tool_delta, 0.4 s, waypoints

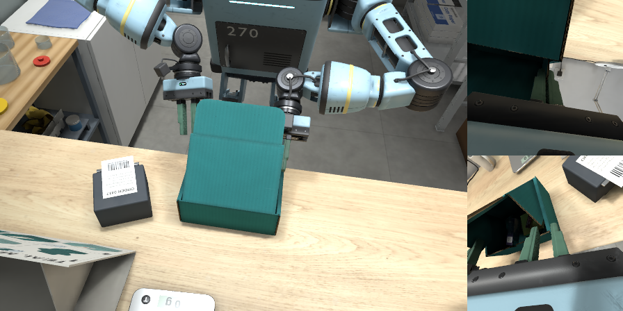R -91 623 614, 4 69 -73, -92 31 23, 20. L 125 648 529, -14 41 -90, 99 -3 -17, 2. Base. Camera 765, 2 76 65, 100 -3 0

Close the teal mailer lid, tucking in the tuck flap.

R511509491510459532500 L500500500499499501498 B500500500
